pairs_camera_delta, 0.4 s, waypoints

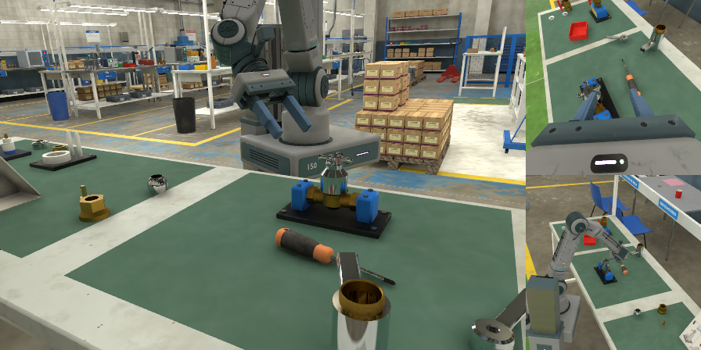R 49 -85 686, 51 79 -34, -77 24 -59, 60. Base. Camera 325, -4 -95 -32

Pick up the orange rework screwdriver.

position x=-23 y=+136 z=-48 rotation rx=-1.6 ry=-8.6 rz=-3.9 | base forward=+0 left=+0 turn_left=+0.0
